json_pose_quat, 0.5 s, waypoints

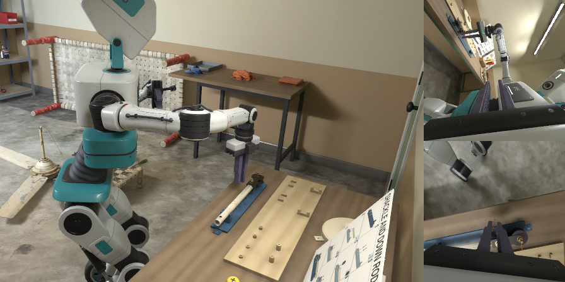R 516 -201 51, 0 0 -100, 85 52 0, 14. L 232 149 239, 5 -100 0, -1 0 100, 24. Base. Camera 168 -1369 701, 18 91 -38, 98 -17 6
{"right": {"position": [0.516, -0.201, 0.051], "rotation": [0.001, 0.489, 0.872, 0.001], "gripper": 0.014}, "left": {"position": [0.232, 0.149, 0.239], "rotation": [0.706, 0.708, 0.016, 0.022], "gripper": 0.024}, "base": [0.000, 0.000, 0.000]}

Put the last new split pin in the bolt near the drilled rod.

{"right": {"position": [0.515, -0.202, 0.012], "rotation": [-0.002, 0.485, 0.874, -0.002]}, "left": {"position": [0.232, 0.149, 0.240]}}
